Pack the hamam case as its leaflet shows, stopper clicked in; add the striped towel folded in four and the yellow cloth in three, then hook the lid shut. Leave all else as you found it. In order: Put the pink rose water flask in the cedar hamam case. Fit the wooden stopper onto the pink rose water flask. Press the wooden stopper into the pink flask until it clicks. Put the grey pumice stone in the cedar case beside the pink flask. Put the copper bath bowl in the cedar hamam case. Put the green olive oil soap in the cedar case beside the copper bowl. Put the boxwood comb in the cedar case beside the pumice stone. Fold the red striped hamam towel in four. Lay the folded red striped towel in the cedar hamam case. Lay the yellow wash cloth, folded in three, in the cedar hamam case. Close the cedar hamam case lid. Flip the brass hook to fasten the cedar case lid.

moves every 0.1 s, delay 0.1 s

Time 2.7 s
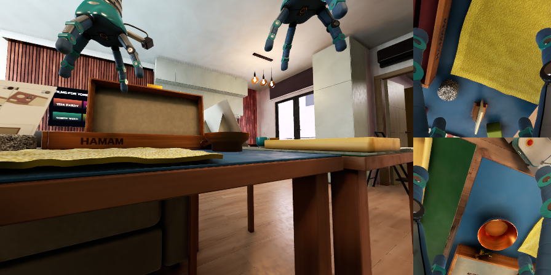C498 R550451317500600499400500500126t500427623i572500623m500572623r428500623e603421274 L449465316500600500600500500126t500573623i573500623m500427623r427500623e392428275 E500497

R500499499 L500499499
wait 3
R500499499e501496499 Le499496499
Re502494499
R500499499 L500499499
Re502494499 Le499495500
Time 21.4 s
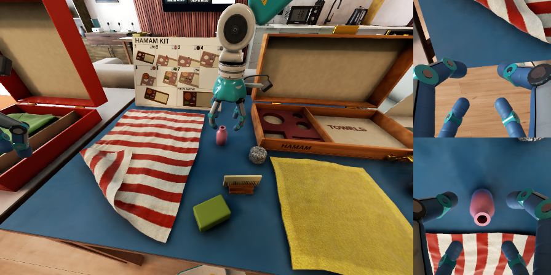C542 R515559334500600500421500438068t500459623i541500623m500541623r459500623e566459315 L423540282500600500585500552045t500530623i530500623m500471623r471500623e380437251 E486542

R496518498i495500500m500495500r505500500
R499523499t500504500i495500500m500495500r505500500
R500521499t500504500i495500500m500495500r505500500
R500515500t500504500i495500500m500495500r505500500
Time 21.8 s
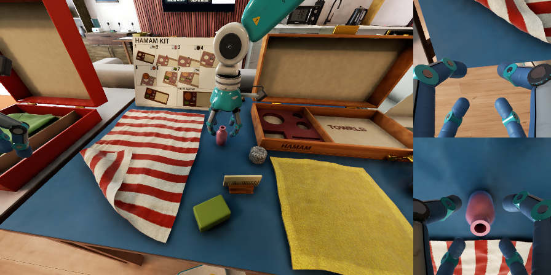C542 R514568334500600499421500438056t500465623i535500623m500535623r465500623e563466315 L423540282500600500585500552045t500530623i530500623m500471623r471500623e380437251 E486542

R500508499t500504500i495500500m500495500r505500500
Rt500504500i495500500m500495500r505500500
Rt500504500i495500500m500495500r505500500
Rt500504500i495500500m500495500r505500500
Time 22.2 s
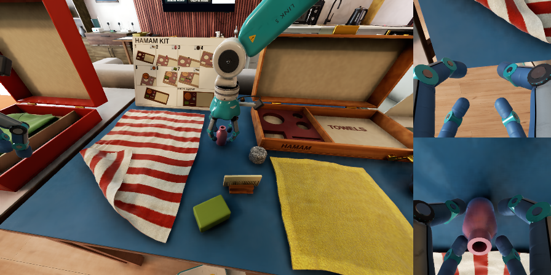C542 R514571334500600500421500438045t500470623i529500623m500529623r471500623e563468315 L423540282500600500585500552045t500530623i530500623m500471623r471500623e380437251 E486542

Rt500504500i495500500m500495500r505500500
R500498500t500504500i495500500m500495500r505500500
Rt500504500i495500500m500495500r505500500
Rt500504501i495500500m500495500r506500500
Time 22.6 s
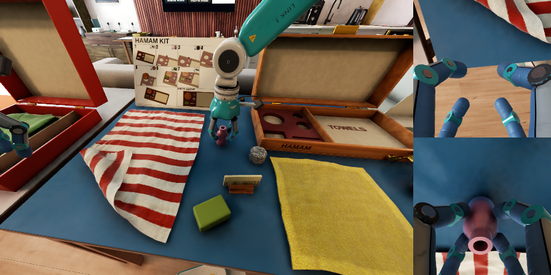C542 R514571334500600500421500438034t500475623i523500623m500523623r477500623e563468315 L423540282500600500585500552045t500530623i530500623m500471623r471500623e380437251 E486542

Rt500500501i499500500m500494500r501500500
Rt500502499i495500498m500495498r505500498
R501498499t500506496i489500495m500491495r510500495
R503494500t500510495i485500493m500487493r515500493
R506487502t500509496
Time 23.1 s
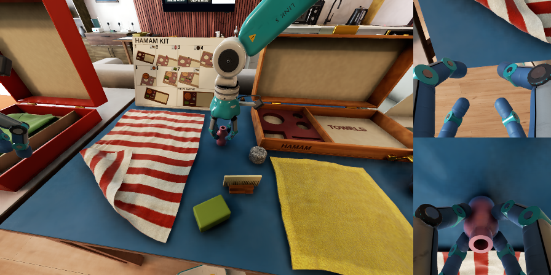C542 R514571334500600500421500438030t500477623i522500623m500521623r478500623e563467315 L423540282500600500585500552045t500530623i530500623m500471623r471500623e380437251 E486542

R515479505
R525474509
R535475514
R542478517
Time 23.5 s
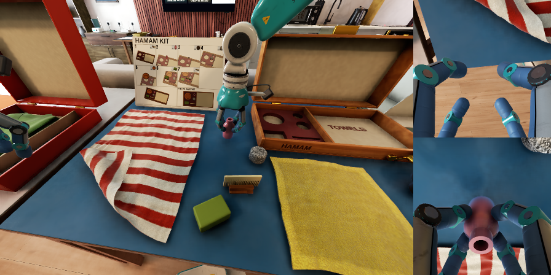C542 R522562337500600500421500438030t500477622i521500623m500520623r479500623e573460315 L423540282500600500585500552045t500530623i530500623m500471623r471500623e380437251 E486542

R545482518
R547484518
R548486518
R547488519e529495492
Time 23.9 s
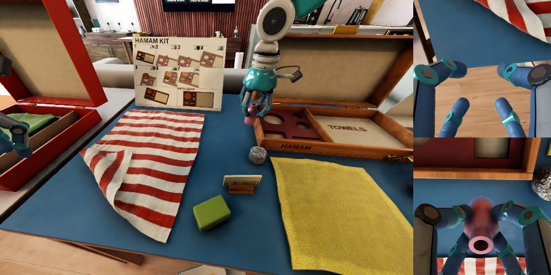C542 R542555345500600500421499438030t500477622i521500623m500520623r479500623e589456312 L423540282500600500585500552045t500530623i530500623m500471623r471500623e380437251 E486542

R548490519e526497492
R548491519501500499500
R548492519
R548493519
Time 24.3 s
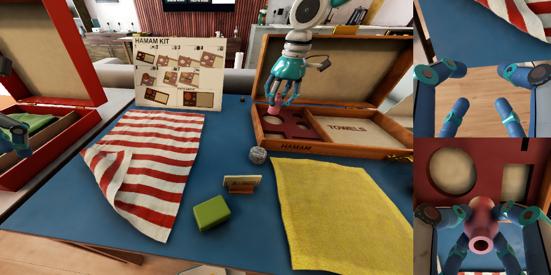C542 R562551354500600500421500438030t500477622i521500623m500520623r479500623e601455308 L423540282500600500585500552045t500530623i530500623m500471623r471500623e380437251 E486542

R548495519
R548497519
R544500517
R539502514
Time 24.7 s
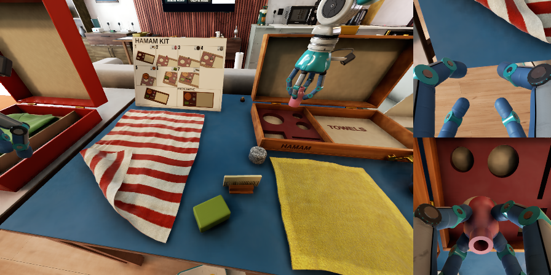C542 R583550362500600500421500438030t500477622i521500623m500520623r479500623e608459305 L423540282500600500585500552045t500530623i530500623m500471623r471500623e380437251 E486542

R527504510
R515505505500500499500
R505503502
hold
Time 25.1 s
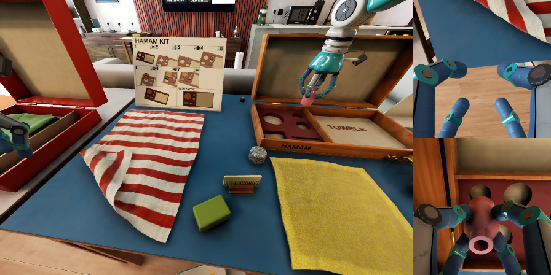C542 R593553366500600500421500438030t500477622i521500623m500520623r479500623e608463305 L423540282500600500585500552045t500530623i530500623m500471623r471500623e380437251 E486542

hold
hold
R499503499i486499494m500488495r514499494
R498509499i486499494r514499494
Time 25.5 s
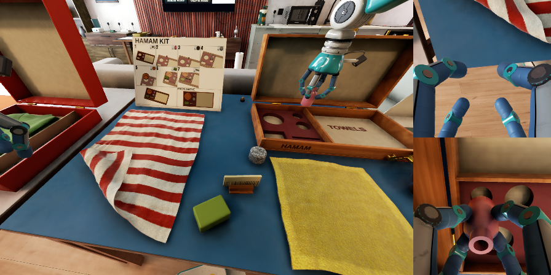C542 R593553366500600500421500438030t500477622i521500623m500520623r479500623e608463306 L423540282500600500585500552045t500530623i530500623m500471623r471500623e380437251 E486542

R497515499i486499494r514499494
R497518499i486499494r514499494
R497518499i486499494r514499494
R499517499i486499494r514499494
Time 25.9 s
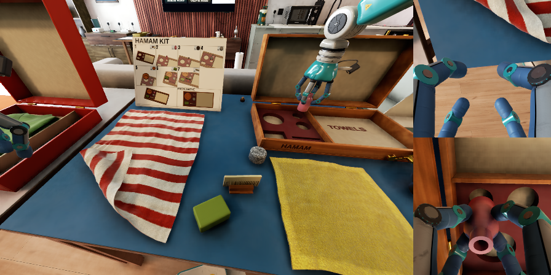C542 R592560366500600500421500438030t500477622i521500623m500520623r479500623e606469307 L423540282500600500585500552045t500530623i530500623m500471623r471500623e380437251 E486542

R500515499i486498494r514498494
R501513499i486498494r514498494
R500511500i486498494r514498494
R500508499i486498494r514498494
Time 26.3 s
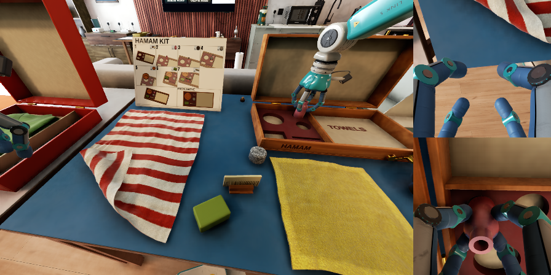C542 R592567366500600500421500438030t500477622i521500623m500520623r479500623e604474308 L423540282500600500585500552045t500530623i530500623m500471623r471500623e380437251 E486542

R500503499i486498494r514498494
Ri486498494r514498494
Ri486498494r514498494
Ri486498494r514498494
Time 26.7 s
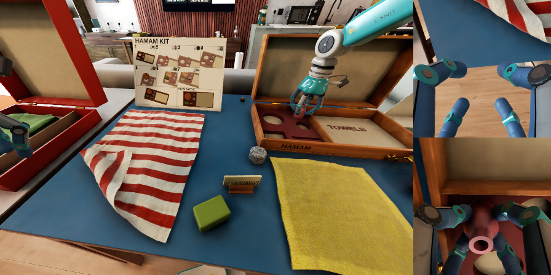C542 R592569366500600500421500438030t500477622i521500623m500520623r479500623e604475308 L423540282500600500585500552045t500530623i530500623m500471623r471500623e380437251 E486542

Rt500506498i490499496m500491497r510499496
Rt500502499i496499499m500497499r504499499
Rt500499500i501500500m500501500r499500500
Rt500498500i502500500m500502500r498500500
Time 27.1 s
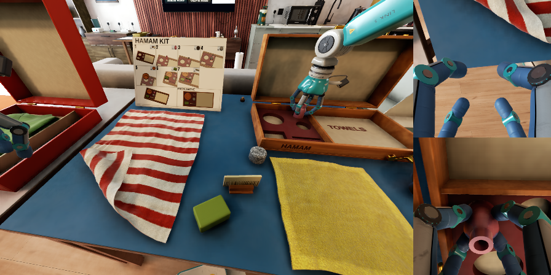C542 R592569366500600500421500438031t500476623i522500623m500521623r478500623e604475308 L423540282500600500585500552045t500530623i530500623m500471623r471500623e380437251 E486542

Rt500497500i503500500m500503500r497500500
Rt500496500i504500500m500504500r496500500
Rt500495500i507500500m500508500r493500500
hold
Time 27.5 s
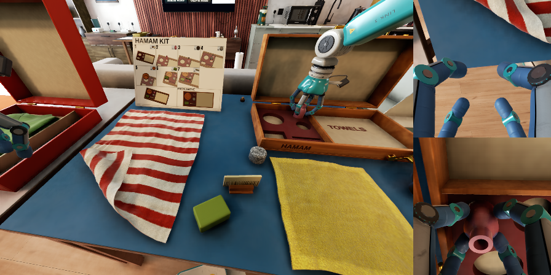C542 R592569366500600500421500438039t500472623i526500623m500525623r474500623e604475308 L423540282500600500585500552045t500530623i530500623m500471623r471500623e380437251 E486542

hold
hold
R500498499
R500493499
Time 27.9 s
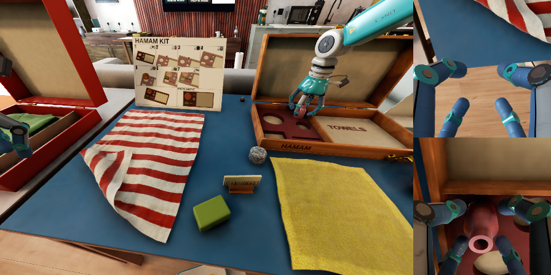C542 R592569366500600500421500438047t500470623i531500623m500530623r469500623e604475308 L423540282500600500585500552045t500530623i530500623m500471623r471500623e380437251 E486542

R500486500
R500476500
R500469500
R500473499
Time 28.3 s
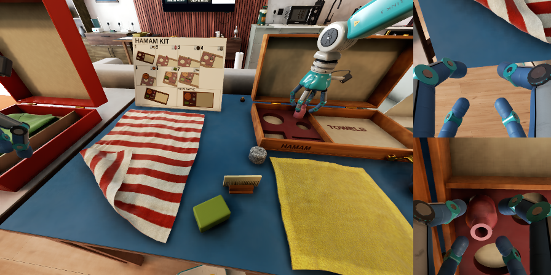C542 R592562367500600500421500438048t500470623i531500623m500531623r469500623e606468307 L423540282500600500585500552045t500530623i530500623m500471623r471500623e380437251 E486542

R501481499
R501491499
hold
hold
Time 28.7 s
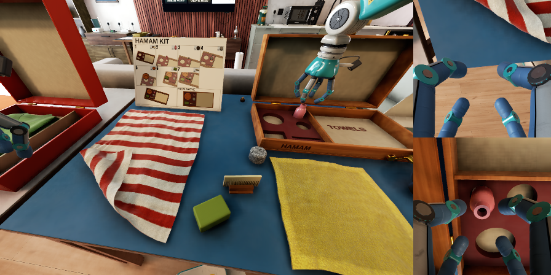C542 R592556366500600500421500438048t500470623i531500623m500531623r469500623e607465306 L423540282500600500585500552045t500530623i530500623m500471623r471500623e380437251 E486542

R499492499500499500500
R499484498500498499500
R498472496501496497500e501476498
R495463493503493493500e503468495
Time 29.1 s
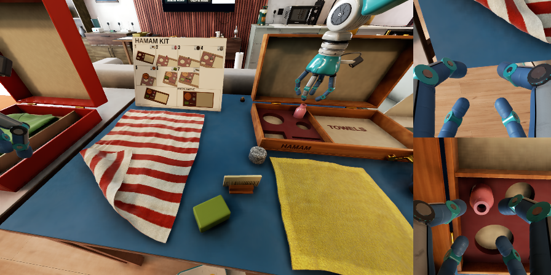C542 R591552366502600500423501437048t500470623i531500623m500531623r469500623e608460305 L423540282500600500585500552045t500530623i530500623m500471623r471500623e380437251 E486542

R490464487505488487500e501464493
R486473481507482482500e497467494
R484486478507479480500e495478497
R484498478507479479500e492491502 L500498499
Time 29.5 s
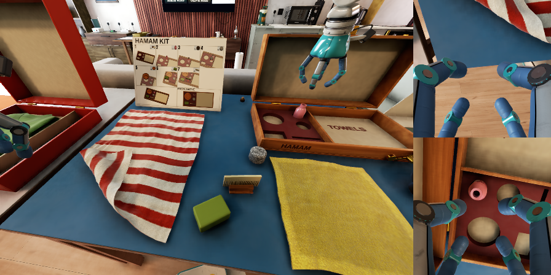C542 R587538360522597511440522423048t500470623i531500623m500531623r469500623e608446303 L423540282500600500585500552045t500530623i530500623m500471623r471500623e380437251 E486542

R485507478508479479500e490502506
R485511478508479479500e484507510
R485515478508479479500e481515513
R485518478508479479500e478523515
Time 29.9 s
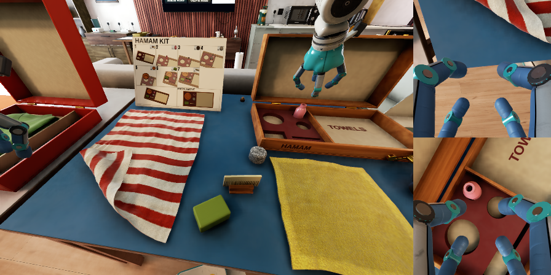C542 R582542351545583532478545414048t500470623i531500623m500531623r469500623e601449307 L423540282500600500585500552045t500530623i530500623m500471623r471500623e380437251 E486542

R487519480507481481500e474523515
R488518482506483483500e471522514
R491514486505487488500e477518510
R495509491503492492500e486514505
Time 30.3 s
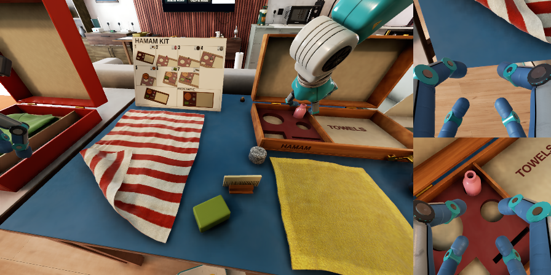C542 R576550344554565554515555418048t500470623i531500623m500531623r469500623e591459312 L423541282500600500585500552045t500530623i530500623m500471623r471500623e380437251 E486542

hold
R500499498500499499500
hold
hold
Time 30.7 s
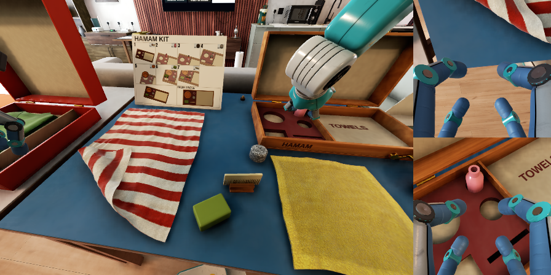C542 R575550343554562558522556420048t500470623i531500623m500531623r469500623e589458313 L423538282500600500585500552045t500530623i530500623m500471623r471500623e380436250 E486542

hold
hold
B500500504
B499500515
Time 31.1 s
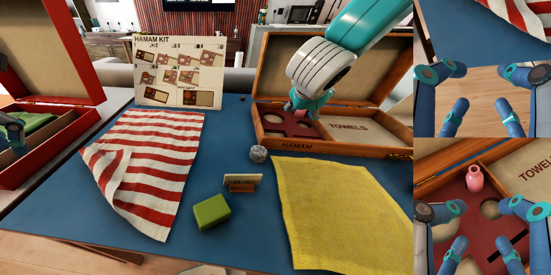C542 R575550343554562557522556420048t500470623i531500623m500531623r469500623e589458313 L423539282500600500585500552045t500530623i530500623m500471623r471500623e380436250 E486542

B499500532
R499498499 B498501548
L499499498 B497502559
R499499501 B497504566
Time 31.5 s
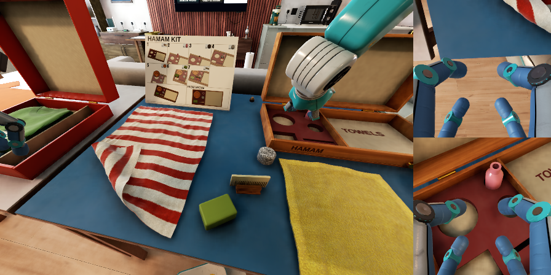C542 R575550343554562557522556420048t500470623i531500623m500531623r469500623e587459315 L423539282500600500585500552045t500530623i530500623m500471623r471500623e379436248 E486542

B498506569
R499499500 B498508569
L499499500 B497510561
B498513553
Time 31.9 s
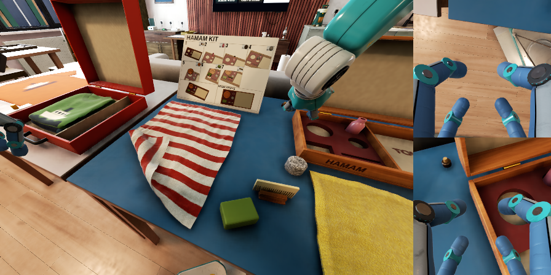C542 R575550343554562557522555420048t500470623i531500623m500531623r469500623e587459314 L423539282500600500585500552045t500530623i530500623m500471623r471500623e379436248 E486542

B500515542
B500516524
R501500500
R504499498 L503498500
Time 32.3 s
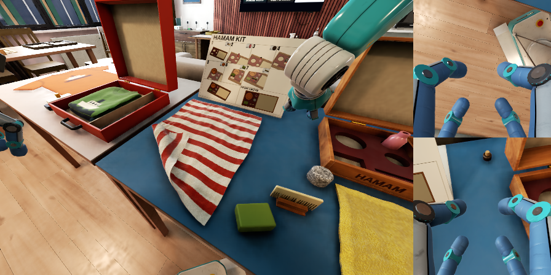C542 R575550343554562557522555420048t500470623i531500623m500531623r469500623e589459313 L423539282500600500585500552046t500530623i530500623m500471623r471500623e380436249 E486542

R502498497
L500499499
hold
hold
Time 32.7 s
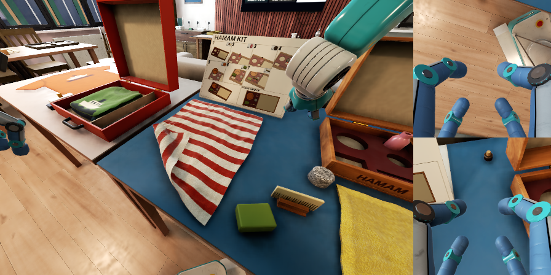C542 R575550343554562557522556420048t500470623i531500623m500531623r469500623e589459313 L423539282500600500585500552046t500530623i530500623m500471623r471500623e380436250 E486542

R500498499
hold
hold
hold
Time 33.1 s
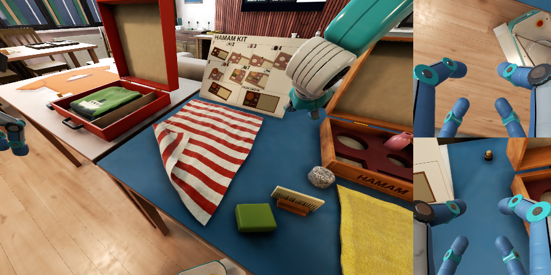C542 R575550343554562557522555420048t500470623i531500623m500531623r469500623e589459313 L423539282500600500585500552046t500530623i530500623m500471623r471500623e380436250 E486542

R504501502 B500500500
R509504506e510507498
R517509511e518512496
R524513517e517513496
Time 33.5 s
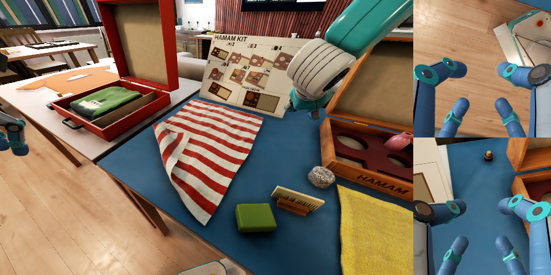C542 R578552345554562557522555420048t500470623i531500623m500531623r469500623e593461312 L423539282500600500585500552046t500530623i530500623m500471623r471500623e380436250 E486542

R526515520
R525515521
R523515520
R520512521
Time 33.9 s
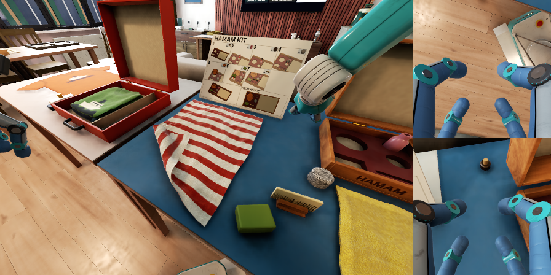C542 R589560354554562557522555420048t500470623i531500623m500531623r469500623e598467310 L423540282500600500585500552046t500530623i530500623m500471623r471500623e380437251 E486542

R519511520
R517511519
R513508515
R509504510
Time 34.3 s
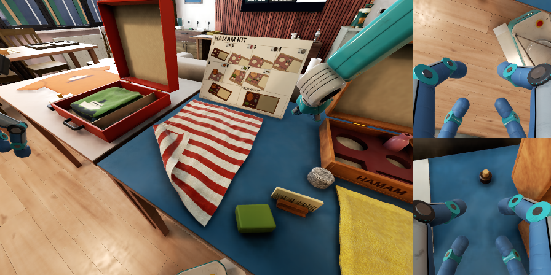C542 R597565362554562557521555420048t500470623i531500623m500531623r469500623e599471310 L423540282500600500585500552046t500530623i530500623m500471623r471500623e380437251 E486542

R504501505
hold
hold
hold
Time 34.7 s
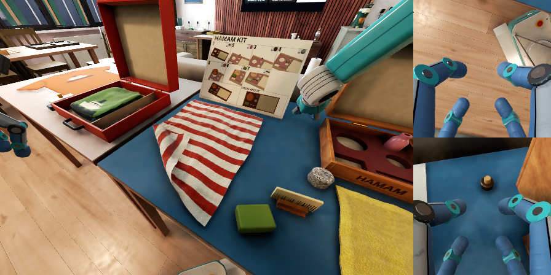C542 R598566365554562557521556420048t500470623i531500623m500531623r469500623e599472310 L423540282500600500585500552046t500530623i530500623m500471623r471500623e380437251 E486542

Rt500504502i497500501
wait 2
Rt500504501i497500501
Rt500504501i497500501
Rt500504501i497500501
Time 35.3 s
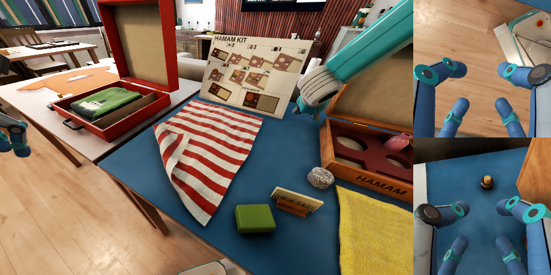C542 R598566364554562557521556420042t500475625i528500625m500531623r469500623e599472310 L423540282500600500585500552046t500530623i530500623m500471623r471500623e380437251 E486542

Rt500504501i497500501
Rt500505501i497500501
Rt500506500i497500501
Rt500508498i497500500
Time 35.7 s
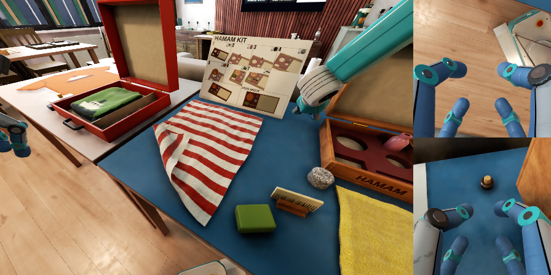C542 R598566365554562557521556420037t500480626i524500626m500531623r469500623e599472310 L423540282500600500585500552046t500530623i530500623m500471623r471500623e380437251 E486542

Rt500509497i496500500
Rt500508498i496500500
R501499500i486500497
R504500504500501500500t500502499
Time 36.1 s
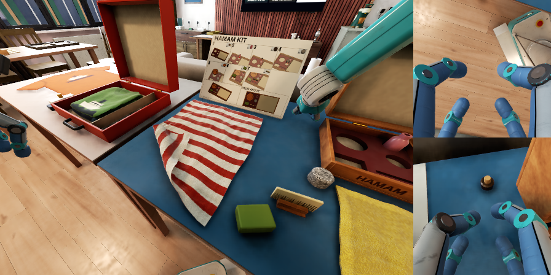C542 R598566365554562557521556420027t500490624i520500626m500531623r469500623e599472310 L423540282500600500585500552046t500530623i530500623m500471623r471500623e380437251 E486542

R508501509500503499500
R512503514501505500500
R515504518501506500500
R517504519500507500500
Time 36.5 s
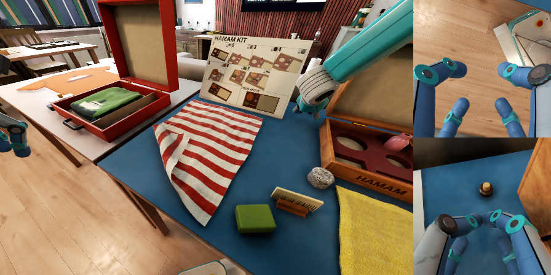C542 R602568369557561555517556419026t500491623i509500624m500531623r469500623e598475310 L423540282500600500585500552046t500530623i530500623m500471623r471500623e380437251 E486542

R516504519500507500500
R513503516500505500500
R510502512500504500500
R505500506
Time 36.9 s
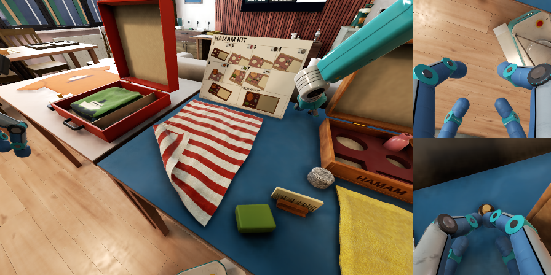C542 R609570377562562549510556417026t500491623i509500624m500531623r469500623e595481310 L423540282500600500585500552046t500530623i530500623m500471623r471500623e380437251 E486542

R502499501
hold
hold
R504499500500503500500
R508500502500506500500
